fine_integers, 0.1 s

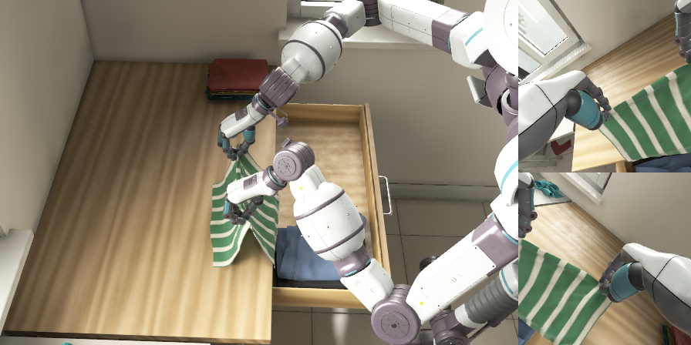R 724 -222 296, 0 0 -100, 100 9 0, 0, tips 22 55 151, 29 71 155, 5 66 152. L 703 4 293, 1 0 -100, -100 -9 -1, 0, tips 23 -55 150, 32 -70 154, 6 -67 152. Base. Camera 682 1061 1618, -1 -67 -74, -100 1 1
72351,-22220,29620,21145,23222,-57,0,2210,5454,15072,2890,7146,15463,544,6646,15224,70298,450,29332,-23157,21080,-153,0,2298,-5500,15046,3210,-7016,15429,605,-6687,15246,0,0,0

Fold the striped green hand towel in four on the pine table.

70857,-22061,32068,21402,23058,-29,0,2565,7847,13955,2902,4978,14537,663,6160,14988,69108,617,31777,-23078,21250,-179,0,2519,-7795,13940,2912,-4974,14524,626,-6157,15008,-1,-17,-1
